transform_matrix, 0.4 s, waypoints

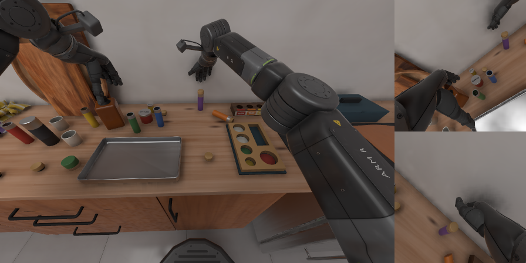R 719 -16 142, -2 0 -100, 98 19 -2, 1, tips 58 92 83, 21 111 122, 5 106 127, -16 107 120, -40 106 98. L 524 273 215, 0 0 -100, -100 0 0, 96, tips 15 12 123, 21 -106 124, 4 -106 125, -13 -107 122, -28 -104 102. Base. Head 0 37. Camera 141 1 412, 71 0 -70, 0 -100 0
right matrix: -0.194 0.981 -0.019 0.719 0.981 0.194 0.004 -0.016 0.007 -0.018 -1.000 0.142; gripper: 0.001; thumb: 0.058 0.092 0.083; index: 0.021 0.111 0.122; middle: 0.005 0.106 0.127; ring: -0.016 0.107 0.120; little: -0.040 0.106 0.098
left matrix: 0.000 -1.000 0.000 0.524 -1.000 0.000 -0.002 0.273 0.002 0.000 -1.000 0.215; gripper: 0.096; thumb: 0.015 0.012 0.123; index: 0.021 -0.106 0.124; middle: 0.004 -0.106 0.125; ring: -0.013 -0.107 0.122; little: -0.028 -0.104 0.102
base: 0.000 0.000 0.000
head: 0.000 0.650

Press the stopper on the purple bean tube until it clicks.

right matrix: -0.208 0.978 -0.004 0.728 0.978 0.208 -0.001 -0.017 0.000 -0.005 -1.000 0.143; gripper: 0.000; thumb: 0.022 0.045 0.082; index: 0.017 0.050 0.125; middle: 0.006 0.044 0.078; ring: -0.010 0.040 0.070; little: -0.023 0.038 0.064
left matrix: 0.000 -1.000 -0.005 0.527 -1.000 0.000 -0.002 0.273 0.002 0.005 -1.000 0.214
base: 0.001 0.000 0.001
